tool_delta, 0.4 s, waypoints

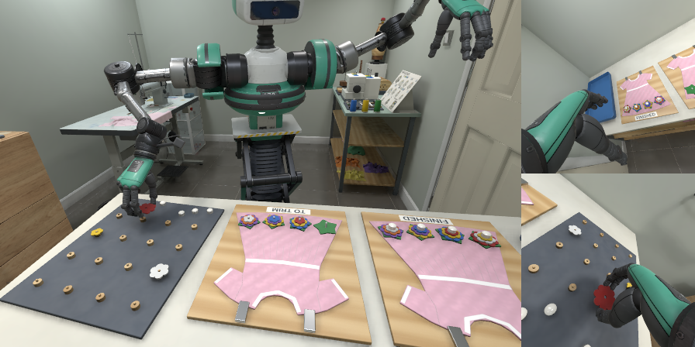R -338 407 613, 0 100 -3, -33 -3 -94, 44, tips 15 17 124, 24 75 126, 6 75 125, -10 41 57, -21 40 52. L 461 43 703, 0 100 0, -13 0 99, 96, tips 15 12 123, 21 -106 124, 4 -106 125, -13 -107 122, -28 -104 102. Base. Camera 1264, -1 45 89, 100 3 0

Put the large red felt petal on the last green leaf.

R598476490501500500485t501512498i499493499m500494499r500502499l500501499 L499499500500500500500 B500500500
